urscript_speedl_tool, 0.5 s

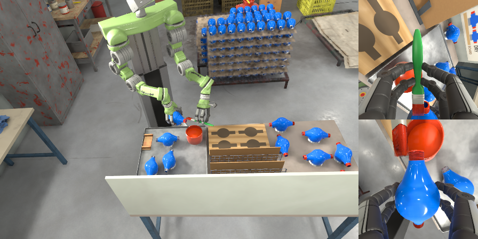R -174 1238 1172, 21 98 7, -51 17 -84, 69, tips 19 -44 146, 18 41 146, -18 41 146, -18 -44 146. L 1 1207 1094, -20 81 -56, -53 -57 -63, 12, tips 18 12 146, 18 -16 146, -18 -11 145, -18 11 145. Base. Camera 1396, -9 73 68, 99 12 0

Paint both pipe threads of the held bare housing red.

speedl(in_tool([0.000, 0.000, 0.000, 0.00, 0.00, 0.00]), a=5) # right
rq_move(145) # right
set_thumb([0.000, 0.000, 0.000]) # right
set_index([0.000, 0.000, 0.000]) # right
set_middle([0.000, 0.000, 0.000]) # right
set_ring([0.002, 0.000, 0.000]) # right
speedl(in_tool([0.026, -0.033, -0.008, 0.00, 0.00, 0.00]), a=5) # left
rq_move(255) # left
set_thumb([0.000, 0.000, 0.000]) # left
set_index([0.000, 0.000, 0.000]) # left
set_middle([0.000, 0.000, 0.000]) # left
set_ring([0.000, 0.000, 0.000]) # left
set_base([0.000, 0.000, 0.000])
